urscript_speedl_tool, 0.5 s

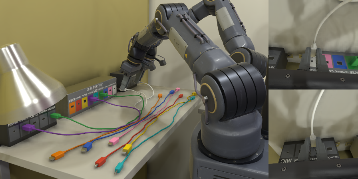R 17 290 1319, -35 92 18, -46 0 -89, 11. L -47 291 1189, -36 92 17, -44 -1 -90, 11. Base. Camera 345, 0 25 97, 100 0 0

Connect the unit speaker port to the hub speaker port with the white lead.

speedl(in_tool([-0.001, 0.003, 0.008, -0.01, 0.00, -0.02]), a=5) # right
rq_move(255) # right
speedl(in_tool([-0.002, 0.000, 0.007, 0.01, 0.00, 0.01]), a=5) # left
rq_move(255) # left
set_base([0.000, 0.000, 0.000])
